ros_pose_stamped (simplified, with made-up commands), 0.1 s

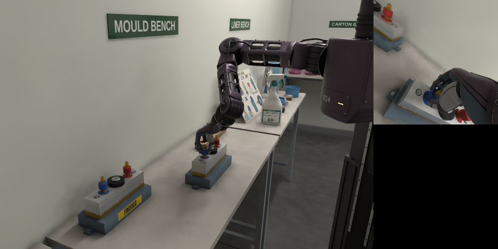R 439 -234 118, -2 -2 -100, 66 -75 0, 15, tips 9 26 104, 20 53 105, 3 56 105, -8 37 47, -18 35 43. Base. Camera 703 754 559, -19 -93 -32, -98 19 0
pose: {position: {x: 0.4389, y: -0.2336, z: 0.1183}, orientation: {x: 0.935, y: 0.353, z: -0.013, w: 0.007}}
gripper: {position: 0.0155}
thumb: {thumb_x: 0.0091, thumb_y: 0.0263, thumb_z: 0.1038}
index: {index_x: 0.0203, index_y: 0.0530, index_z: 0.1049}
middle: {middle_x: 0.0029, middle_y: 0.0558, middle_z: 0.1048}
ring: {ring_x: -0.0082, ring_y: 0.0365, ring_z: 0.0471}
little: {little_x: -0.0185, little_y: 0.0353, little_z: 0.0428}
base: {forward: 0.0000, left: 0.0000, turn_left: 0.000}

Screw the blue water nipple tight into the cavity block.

pose: {position: {x: 0.4399, y: -0.2345, z: 0.1186}, orientation: {x: 0.961, y: 0.274, z: -0.017, w: 0.007}}
gripper: {position: 0.0004}
thumb: {thumb_x: 0.0190, thumb_y: 0.0539, thumb_z: 0.0913}
index: {index_x: 0.0179, index_y: 0.0413, index_z: 0.1010}
middle: {middle_x: 0.0039, middle_y: 0.0393, middle_z: 0.0972}
ring: {ring_x: -0.0083, ring_y: 0.0362, ring_z: 0.0474}
little: {little_x: -0.0182, little_y: 0.0354, little_z: 0.0428}
